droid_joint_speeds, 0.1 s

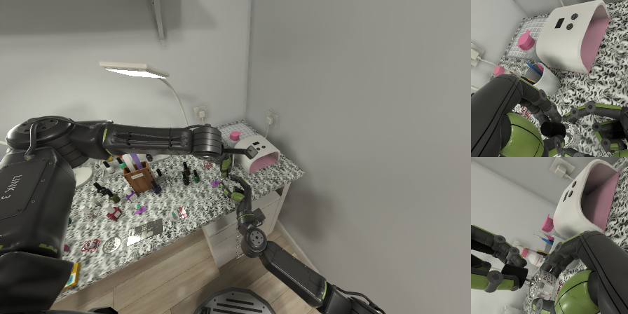R joints 16 14 -60 103 118 41 0, 470 87 869, 52 84 14, 85 -51 -13, 30, tips 15 22 124, 23 67 125, 7 67 125, -10 43 56, -22 42 51. L joints 97 37 -97 117 58 -78 82, 475 90 917, -3 1 -100, -100 5 3, 14, tips 15 -29 124, 24 -57 125, 6 -59 125, -10 -43 56, -22 -42 51. Torso joints 357. Base. Head 7 42. Camera 105 11 1332, 73 9 -67, 12 -99 0

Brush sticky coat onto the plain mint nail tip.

[0.05, 0.03, -0.06, 0.00, 0.02, 0.06, 0.03, 0.84, 0.000, 0.000, 0.000, 0.000, 0.000, 0.000, 0.000, 0.000, 0.000, 0.000, 0.000, 0.000, 0.000, 0.000, 0.000, 0.12, 0.00, -0.02, -0.01, 0.11, 0.01, -0.03, 1.00, 0.000, 0.000, 0.000, 0.000, 0.000, 0.000, 0.000, 0.000, 0.000, 0.000, 0.000, 0.000, 0.000, 0.000, 0.000, -0.002, 0.000, 0.000, 0.00, 0.00, 0.00]
